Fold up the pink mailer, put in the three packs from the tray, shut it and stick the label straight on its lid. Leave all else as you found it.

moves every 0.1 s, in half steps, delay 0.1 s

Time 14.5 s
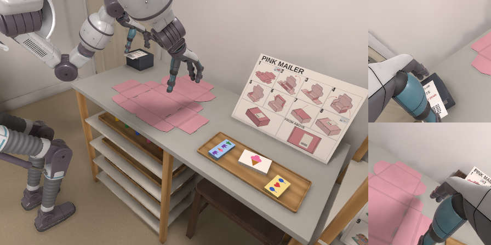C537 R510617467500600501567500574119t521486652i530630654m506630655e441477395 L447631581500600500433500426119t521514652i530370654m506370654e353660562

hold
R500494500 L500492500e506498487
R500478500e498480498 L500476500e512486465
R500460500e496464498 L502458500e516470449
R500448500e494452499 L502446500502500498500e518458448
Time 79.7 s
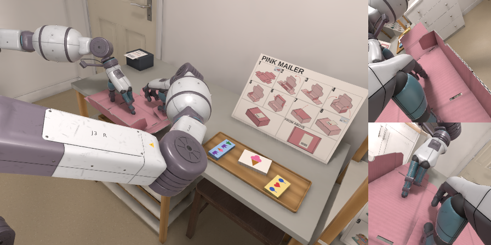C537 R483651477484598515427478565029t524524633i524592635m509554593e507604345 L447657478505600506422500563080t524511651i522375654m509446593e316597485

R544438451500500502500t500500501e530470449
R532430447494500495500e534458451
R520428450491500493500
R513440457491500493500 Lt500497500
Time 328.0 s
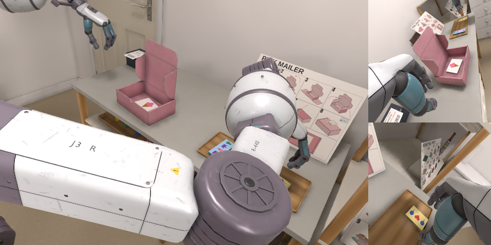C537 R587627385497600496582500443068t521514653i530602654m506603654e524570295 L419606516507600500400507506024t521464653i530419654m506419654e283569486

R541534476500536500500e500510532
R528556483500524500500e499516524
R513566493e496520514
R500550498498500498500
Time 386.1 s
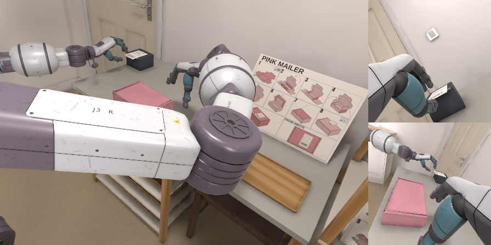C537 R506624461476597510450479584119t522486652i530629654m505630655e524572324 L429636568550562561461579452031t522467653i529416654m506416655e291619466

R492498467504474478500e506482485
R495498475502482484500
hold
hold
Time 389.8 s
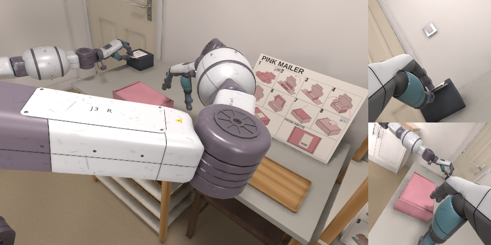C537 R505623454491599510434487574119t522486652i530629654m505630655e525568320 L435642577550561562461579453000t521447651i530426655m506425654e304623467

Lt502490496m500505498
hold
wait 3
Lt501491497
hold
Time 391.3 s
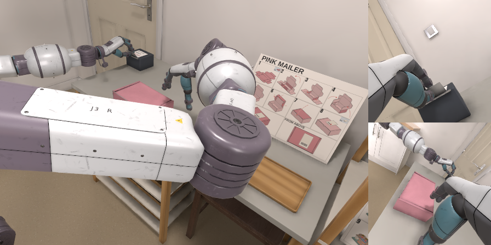C537 R505624454491599510434487574119t522486652i530629654m505630655e525568320 L437638580551560562462580454000t521445651i530429654m506428653e306623468

L509464511502500498500
L507460509
L504460504502500498500t501495499i499508497
L502454502t501498499i499506497e488470519
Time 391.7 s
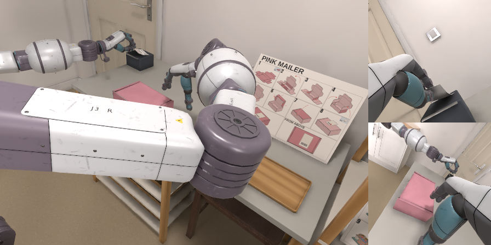C537 R505624454491599510434487574119t522486652i530629654m505630655e525568320 L439630582551558563463581455000t521445651i530431654m506428653e307620470

L498450496t501497499i500506498
L493438493t501496499
L489440487i500505499
L489444487
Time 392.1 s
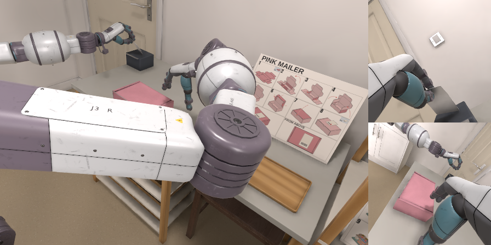C537 R505624454491599510434487574119t522486652i530629654m505630655e525568320 L438619581551557564464582455000t521446652i530431654m506428653e303613474

L493466491i499505498
hold
hold
hold
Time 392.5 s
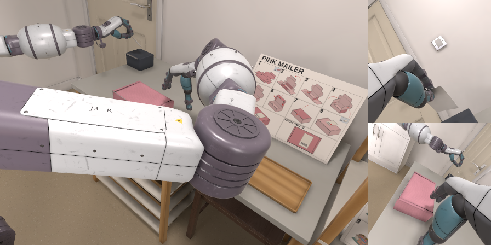C537 R505624454491599510434487574119t522486652i530629654m505630655e525568320 L437613579551558564464582455000t521446652i529431654m506428653e299607477

L506498468e488498499
L509496435e477500493
L514496409500502500500t501494498i500506497e471506489
L517498399t501492497i500508497m501503499e473510485
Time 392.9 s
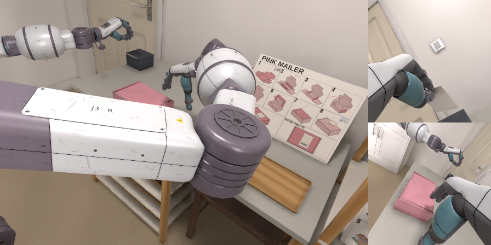C537 R505624454491599510434487574119t522486652i530629654m505630655e525568320 L438612571552557564464582455000t521446652i529431654m506428653e297607476

L518502393500504500500t501490497i500509497m501504499e477512485
L518498393e481512486
L518498391t501490496m500505498e485512486
L518496391500502500500t501489496i500509496
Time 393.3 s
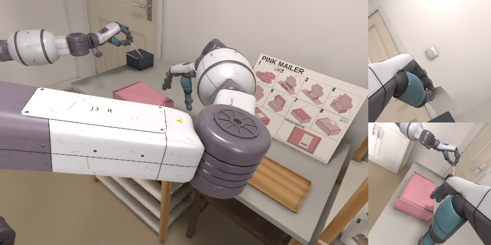C537 R505624454491599510434487574119t522486652i530629654m505630655e525568320 L441612549553557563463582456000t521446652i530431654m506428653e292610473

L518498391i500510496
L518500391500504502500m500505498
L520498392e503518488
L520498394e509520489
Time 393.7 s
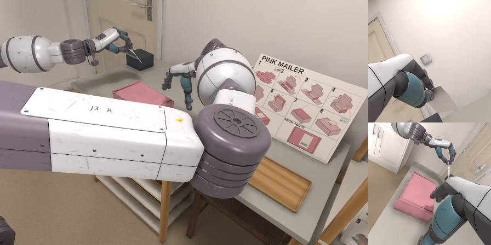C537 R505624454491599510434487574119t522486652i530629654m505630655e525568320 L445611526554557562462582457000t521445652i531432654m506429653e291614470

L522502396500502500500e517528488
L527506398e526534485
L535506405500502500500e538538482
L540508410t501492497i499508497m500504498e547542479
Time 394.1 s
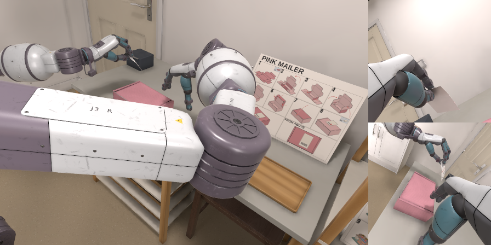C537 R505623454491599510434487574119t522486652i530629654m505630655e525569320 L450612505554557561462582457000t521445652i531432654m506429653e294619467

L545516419t501495498i499506498m500503499e555544478
L549518423e559544476
L551518425e563544475
L548522429t501494498e559542472
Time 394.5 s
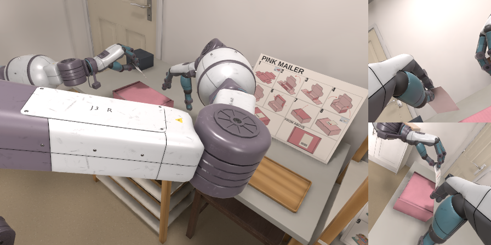C537 R505624454491599510434487574119t522486652i530629654m505630655e525568320 L459615488555557561462582457000t521446652i530432654m505429653e305628463

L538528446e543534473
L524538464e523526476
L510544481
L499544490
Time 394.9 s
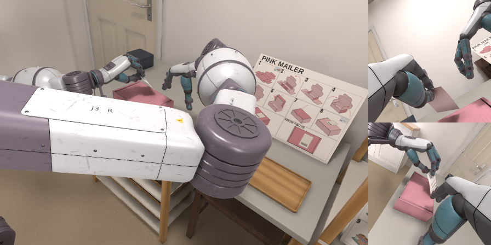C537 R505624454491599510434487574119t522486652i530629654m505630655e525568320 L466621478554557561462582457000t521446652i530432654m505429653e314635457

L491538491
L485536486
L484536482e479508488
L486534484
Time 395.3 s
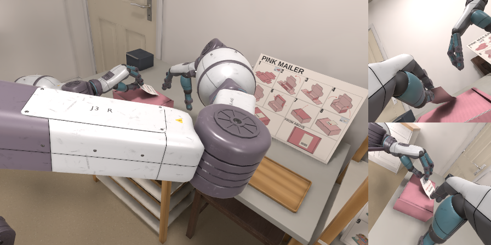C537 R505624454491599510434487574119t522486652i530629654m505630655e525568320 L464629475555557561462582457000t521446652i530432654m505429653e312639453

L487532489
L489530489
L491526491
L493524491
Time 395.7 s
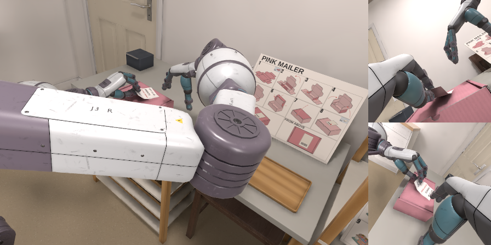C537 R505624454491599510434487574119t522486652i530629654m505630655e525568320 L461636473555557561462582457000t521446652i530432654m505429653e308640450

L497516494
hold
hold
hold
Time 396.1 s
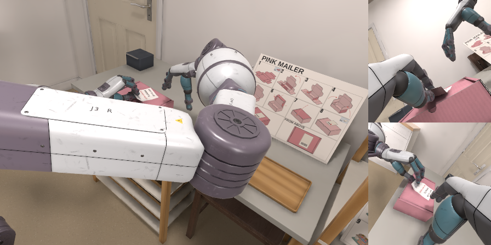C537 R505623454491599510434487574119t522486652i530629654m505630655e525568320 L461638471555557561462582458000t521446652i530432654m505429653e307642449

L504488504
L507476509e510490515
L511468513e516488518
L513468513498498498500e519492514
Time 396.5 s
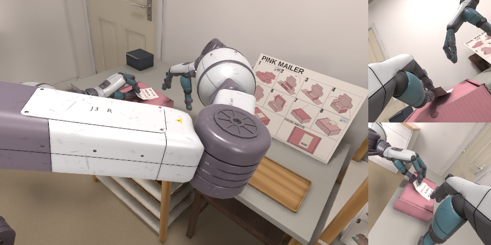C537 R505623454491599510434487574119t522486652i530629654m505630655e525568320 L461635473555557561462582458000t521446652i530432654m505429653e308641450

L513468511498496498500
L513466513498494498500
L513468513496492496500
L515468514493490493500
